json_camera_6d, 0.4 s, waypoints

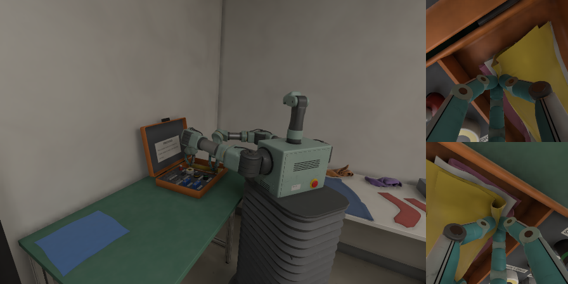R 5 186 1365, -14 96 23, -43 15 -89, 0, tips 0 -11 147, 6 3 149, -4 6 149. L -164 157 1435, -7 90 44, 44 -36 82, 0, tips 0 12 147, 6 -3 148, -4 -3 148. Base. Camera 622, 4 -96 -28
{"right": {"position": [0.005, 0.186, 1.365], "rotation": [0.890, 0.222, -0.397, -0.433, 0.145, -0.890], "gripper": 0.000, "thumb": [0.000, -0.011, 0.147], "index": [0.006, 0.003, 0.149], "middle": [-0.004, 0.006, 0.149]}, "left": {"position": [-0.164, 0.157, 1.435], "rotation": [-0.894, -0.253, 0.371, 0.443, -0.362, 0.820], "gripper": 0.000, "thumb": [0.000, 0.012, 0.147], "index": [0.006, -0.003, 0.148], "middle": [-0.004, -0.003, 0.148]}, "base": [0.000, 0.000, 0.000]}

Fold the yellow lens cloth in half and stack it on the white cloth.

{"right": {"position": [0.002, 0.189, 1.363], "rotation": [0.888, 0.219, -0.405, -0.439, 0.135, -0.888], "gripper": 0.020, "thumb": [0.000, 0.007, 0.137], "index": [-0.020, -0.012, 0.131], "middle": [0.020, -0.012, 0.131]}, "left": {"position": [-0.165, 0.160, 1.434], "rotation": [-0.893, -0.255, 0.371, 0.443, -0.355, 0.823], "gripper": 0.016, "thumb": [0.000, -0.006, 0.138], "index": [-0.017, 0.010, 0.132], "middle": [0.019, 0.011, 0.131]}, "base": [0.000, 0.000, 0.000]}
